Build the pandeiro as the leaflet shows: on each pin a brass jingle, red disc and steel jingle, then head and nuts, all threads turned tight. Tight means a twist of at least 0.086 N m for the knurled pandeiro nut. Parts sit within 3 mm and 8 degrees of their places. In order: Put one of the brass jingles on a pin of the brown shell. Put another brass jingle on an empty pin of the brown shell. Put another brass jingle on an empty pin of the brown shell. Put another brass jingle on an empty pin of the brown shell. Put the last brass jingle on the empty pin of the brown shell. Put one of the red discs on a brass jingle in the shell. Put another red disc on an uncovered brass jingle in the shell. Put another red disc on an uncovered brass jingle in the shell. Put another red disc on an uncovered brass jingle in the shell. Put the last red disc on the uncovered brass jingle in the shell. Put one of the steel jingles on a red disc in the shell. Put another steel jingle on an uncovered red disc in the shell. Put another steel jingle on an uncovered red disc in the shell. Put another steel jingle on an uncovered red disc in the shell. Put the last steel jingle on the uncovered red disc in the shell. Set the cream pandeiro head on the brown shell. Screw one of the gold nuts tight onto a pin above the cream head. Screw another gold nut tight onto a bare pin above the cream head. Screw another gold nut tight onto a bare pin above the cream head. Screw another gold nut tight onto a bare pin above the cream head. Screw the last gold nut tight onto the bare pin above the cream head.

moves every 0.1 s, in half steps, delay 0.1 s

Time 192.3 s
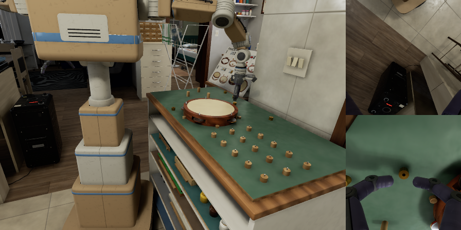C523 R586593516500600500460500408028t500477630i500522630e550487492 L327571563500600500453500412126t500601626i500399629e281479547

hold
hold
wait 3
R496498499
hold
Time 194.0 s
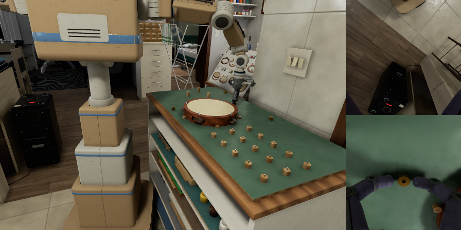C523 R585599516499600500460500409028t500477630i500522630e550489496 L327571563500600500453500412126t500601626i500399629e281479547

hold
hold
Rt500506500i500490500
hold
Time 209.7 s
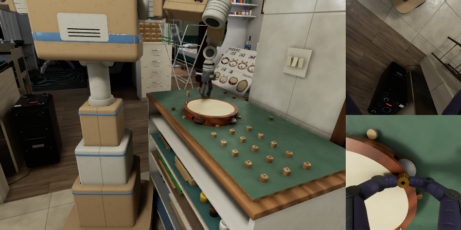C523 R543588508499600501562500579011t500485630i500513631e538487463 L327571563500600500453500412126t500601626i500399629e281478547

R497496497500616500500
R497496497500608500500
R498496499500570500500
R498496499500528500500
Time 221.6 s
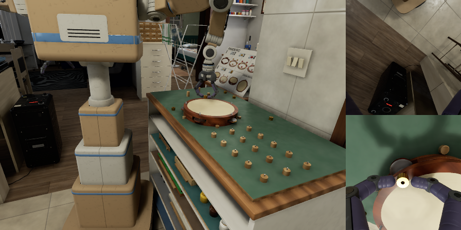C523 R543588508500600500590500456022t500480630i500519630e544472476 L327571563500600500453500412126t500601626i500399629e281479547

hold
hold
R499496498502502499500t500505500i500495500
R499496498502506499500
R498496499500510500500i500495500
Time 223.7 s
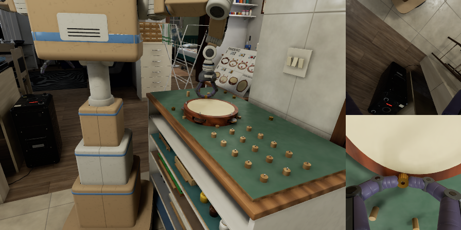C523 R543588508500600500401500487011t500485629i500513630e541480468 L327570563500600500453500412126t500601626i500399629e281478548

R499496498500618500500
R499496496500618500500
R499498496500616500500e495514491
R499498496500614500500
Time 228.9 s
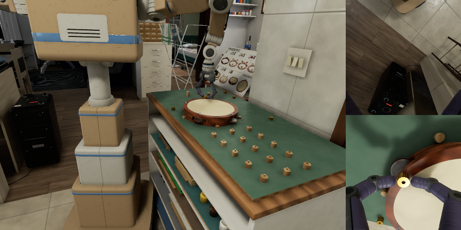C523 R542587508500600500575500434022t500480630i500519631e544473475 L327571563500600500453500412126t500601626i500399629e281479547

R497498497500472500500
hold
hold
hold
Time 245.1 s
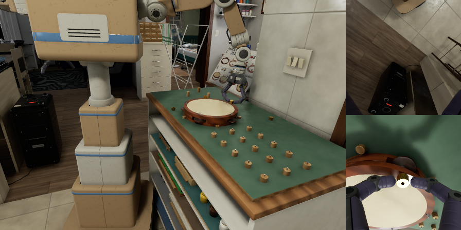C523 R572587489489599488573500432021t500480630i500518630e549469495 L327571563500600500453500412126t500601626i500399629e281479547

R495500497522500481500
R496500499515500487500
R498498499
hold
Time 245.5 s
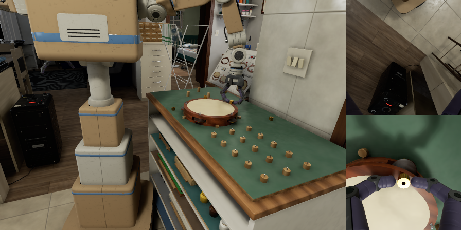C523 R572588489500600500573500432022t500480630i500519631e547466489 L327571563500600500453500412126t500601626i500399629e281479547

hold
R499496496502502499500t500505500i500495500
R499496496502504499500
R499496496500510500500t500504500i500495500
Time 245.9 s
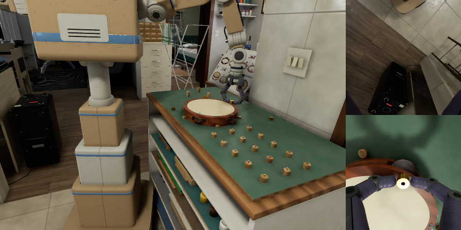C523 R572588489500600501572500431017t500483630i500517631e547466488 L327571563500600500453500412126t500601626i500399629e281479547

R499498498499518498500t500498500i500495500
R499498498500552500500t500502498i500495497
R498498499500586500500t500510494i500485490
R498498499500608500500t500517490i500477483e493508471
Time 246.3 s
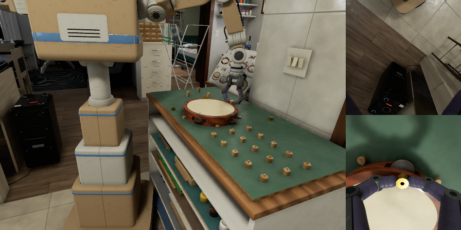C523 R573588489500600500553500415013t500483629i500513630e547466487 L327571563500600500453500412126t500601626i500399629e281479547

R498496499500610500500t500517489i500475482
R499496498502612499500t500518489i500474481
R499496498500610500500i500473481
R499496498500612500500e491512469
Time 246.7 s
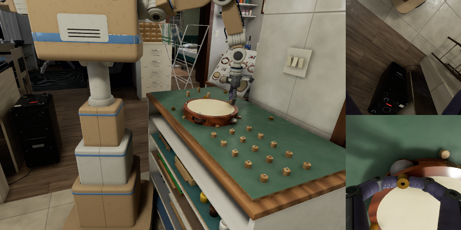C523 R572588489501600500478500402011t500485629i500513630e546467482 L327571563500600500453500412126t500601626i500399629e281479547

R499496498500610500500i500473480
R499496498502610499500
R498496499502612499500
R498496499502612499500e488522468
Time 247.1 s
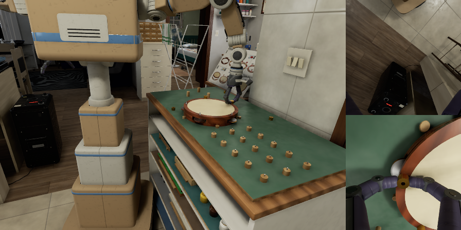C523 R573588489500600500416501446011t500486630i500513630e544470476 L327571563500600500453500412126t500601626i500399629e281479547

R498496499500610500500
R497496497500612500500
R497496497500612500500
R497496497502608499500e489526476
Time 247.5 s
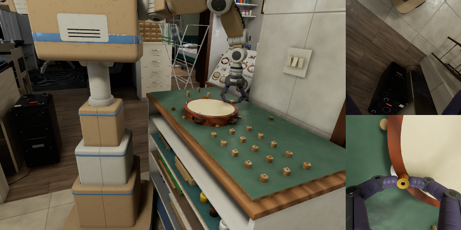C523 R572588489501600500402501521011t500486630i500513630e542474471 L327571563500600500453500412126t500601626i500399629e281479547

R498496499502610499500
R499496498500610500500
R498496499501612502500
R498496499500610500500e490534480
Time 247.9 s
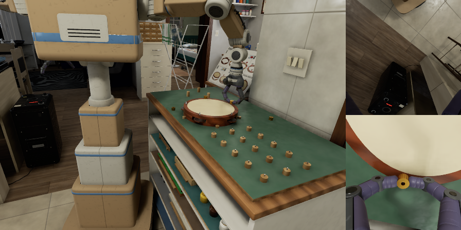C523 R572588489500600500454500589011t500486630i500513631e539480465 L327571563500600500453500412126t500601626i500399629e281479547

R498496499502610499500
R498496499502612499500
R499496496500612500500
R498496499500610500500
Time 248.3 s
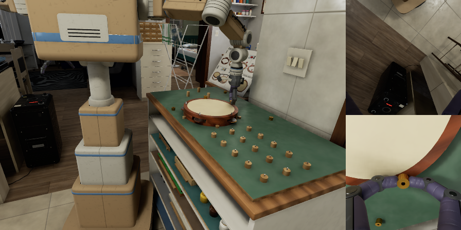C523 R573588489500600501520499598011t500486630i500513631e537486462 L327571563500600500453500412126t500601626i500399629e281479547

R498496499500610500500
R498496499500610500500
R497496497500612500500e492518494
R497496497500610500500e498512499
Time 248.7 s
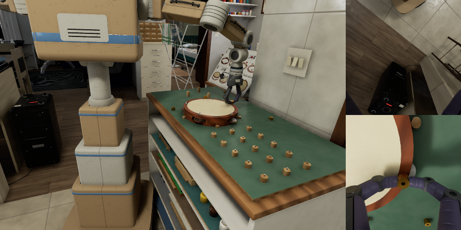C523 R573588489500600500583500555011t500486630i500513631e536491461 L327571563500600500453500412126t500601626i500399629e281479547

R498496499502604499500e502500501
R498496499502568499500
R498496499500528500500
hold
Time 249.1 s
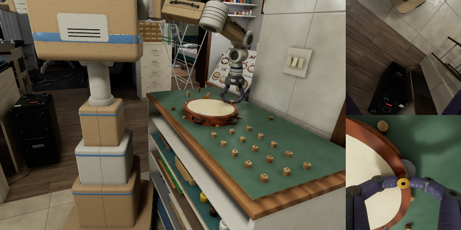C523 R573588489501600500600499500011t500486630i500514631e535492460 L327571563500600500453500412126t500601626i500399629e281478547

hold
R498496499502496499500t500513491i500478485
R498496499502486499500t500505497i500491496
R498496499500450500500t500499500i500501500
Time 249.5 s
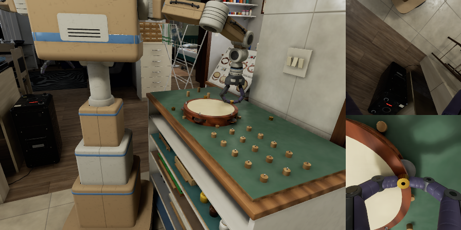C523 R573588489501600501600499503011t500486630i500514631e535492460 L327571563500600500453500412126t500601626i500399629e281479547

R498496499498412501500t500497500i500503500
R498498499500388500500t500495500i500505500
R498498499500384500500
R499496498500384500500
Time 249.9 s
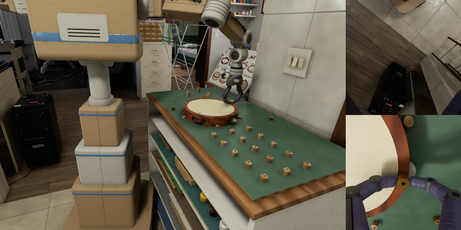C523 R572588489500600500581500559019t500482630i500517631e537487462 L327571563500600500453500412126t500601626i500399629e281478547

R499496498500384500500
R499496498500382500500e509474510
R498496499502382499500
R498498499502382499500
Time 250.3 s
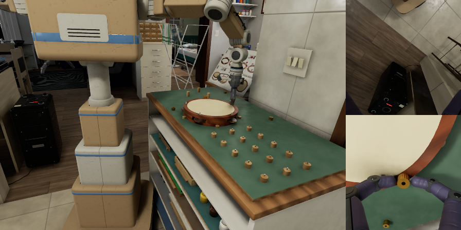C523 R573588489500600500512500599022t500480630i500519631e539481465 L327571563500600500453500412126t500601626i500399629e281479547

R497498497499384498500
R499496498499384498500
R499496498500382500500
R499498496500384500500
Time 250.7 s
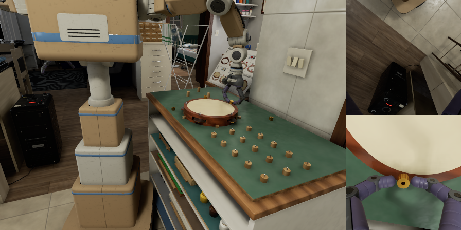C523 R573588489500600500435500576022t500480630i500519631e541475469 L327571563500600500453500412126t500601626i500399629e281479547

R498498499499384498500e509480524
R498496499499384498500
R498496499500384500500
R499496496500384500500
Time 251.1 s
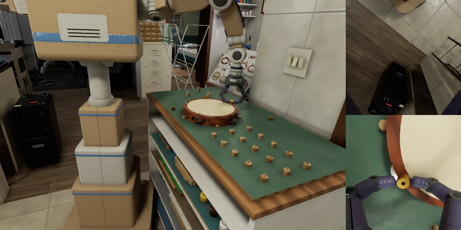C523 R572588489500600500400500503022t500480630i500519631e543471475 L327571563500600500453500412126t500601626i500399629e281479547

R499496498500386500500e507488523
R499498498502382499500
R498498499502384499500
R497496497499384498500
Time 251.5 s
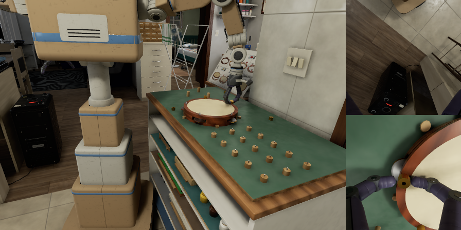C523 R573588489500600500429500429022t500480630i500519631e545468481 L327571563500600500453500412126t500601626i500399629e281479547

R498496499499382498500
R498496499500382500500e505492526
R499498496500384500500
R499498496500384500500
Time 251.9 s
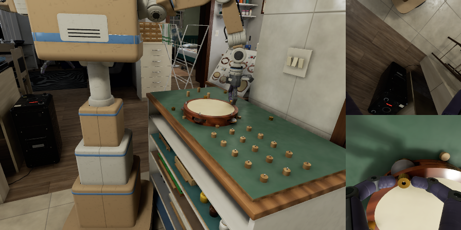C523 R572587489500600500504500400022t500480630i500519631e547466487 L327571563500600500453500412126t500601626i500399629e281479547

R498498499500382500500
R498496499502382499500e505500524
R498496499502388499500
R499496496500428500500
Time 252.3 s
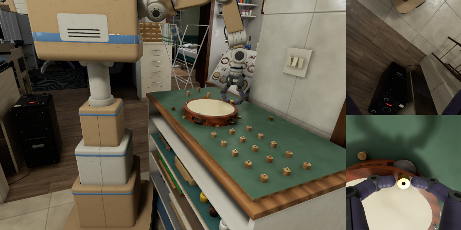C523 R572588489500600500576500435022t500480630i500519631e548465493 L327571563500600500453500412126t500601626i500399629e281479547

R499498498500470500500
R499498498
hold
Rt500506500i500494499
R498496499499502498500
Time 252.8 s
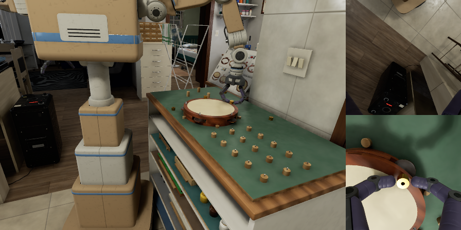C523 R573588489500600500588500453022t500480630i500519631e548466495 L327571563500600500453500412126t500601626i500399629e281479547

R498496499499506498500t500505500
R499496496500510500500t500498500i500499500
R499498496500518500500t500505496i500489494
R499498498500554500500t500512492i500480487e497500484
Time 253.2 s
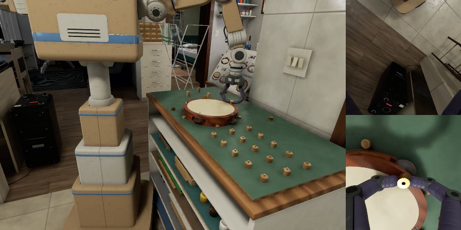C523 R572587489500600500587500450014t500484630i500515631e548465494 L327571563500600500453500412126t500601626i500399629e281479547

R498496499500590500500t500518488i500474481
R498496499502612499500i500476482
R497496497500616500500t500518489i500474482
R498496499500614500500e493502471
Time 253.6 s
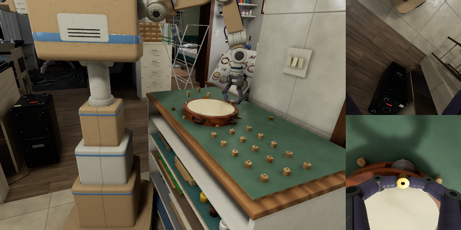C523 R573588489501600500539500408011t500486629i500513630e547466490 L327571563500600500453500412126t500601626i500399629e281479547

R498496499500614500500i500473481
R498496499502618499500t500517488
R499496496502616499500
R499496498502618499500e493512469
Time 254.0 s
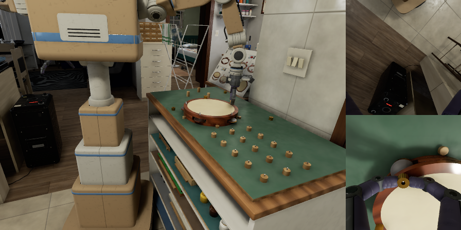C523 R572588489500600500470500405011t500486630i500513630e546466485 L327571563500600500453500412126t500601626i500399629e281479547

R498496499500616500500
R498496499500616500500
R498496499500614500500e491516469
R499496498502616499500
